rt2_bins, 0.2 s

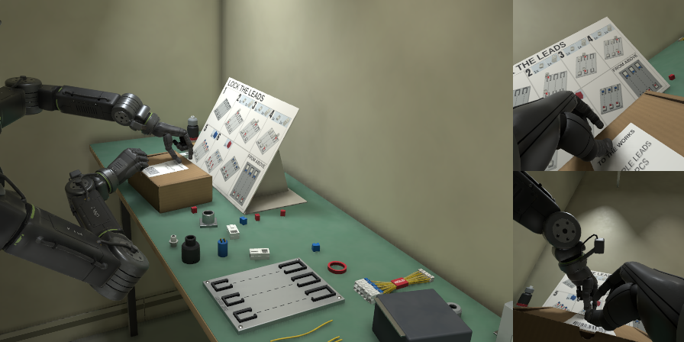R 462 219 105, 72 60 -35, 51 -11 85, 7, tips 13 25 105, 13 53 105, 6 36 63, -8 34 56, -18 32 50. L 589 239 92, 24 -30 -92, -94 16 -30, 9, tips 13 -24 104, 13 -55 106, 6 -37 63, -8 -34 56, -18 -32 50. Base. Camera 130 -1075 593, 43 83 -36, 89 -45 3

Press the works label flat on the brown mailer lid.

0 124 122 134 128 128 128 215 128 123 128 128 133 129 128 128 128 128 128 128 128 128 128 125 128 133 128 128 128 202 128 128 128 128 128 128 128 128 128 128 128 128 128 128 128 128 128 128
